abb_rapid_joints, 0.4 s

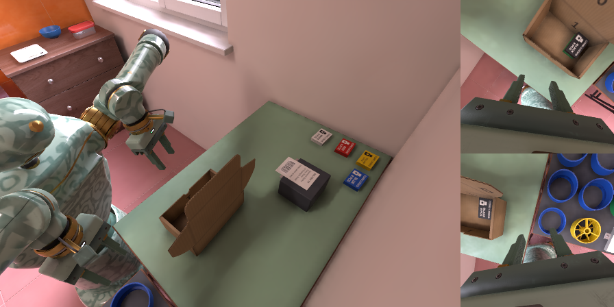R joints 151 40 -90 126 -105 111 -131, 464 -133 170, 28 1 -96, 3 -100 0, 50. L joints 164 46 -102 131 150 -103 114, 438 165 171, 26 1 -97, 1 -100 -1, 51. Torso joints 93. Base. Camera 776 -196 686, -23 62 -75, 96 29 -6
T_ROB_R: MoveAbsJ [150.8,39.5,-90.4,125.7,-104.7,110.7,-131.1], vmax, fine, tool0;
T_ROB_R: g_MoveTo 50.4;
T_ROB_L: MoveAbsJ [164.3,45.9,-102.2,131.2,150.3,-103.4,114.3], vmax, fine, tool0;
T_ROB_L: g_MoveTo 50.5;
Set_torso [92.9];
Set_base [0.0,0.0,0.0];

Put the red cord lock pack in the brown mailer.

T_ROB_R: MoveAbsJ [150.8,39.4,-90.5,125.5,-104.7,110.6,-131.1], vmax, fine, tool0;
T_ROB_L: MoveAbsJ [164.2,46.1,-102.3,131.1,150.2,-103.4,114.1], vmax, fine, tool0;
Set_base [15.8,72.0,-5.9];
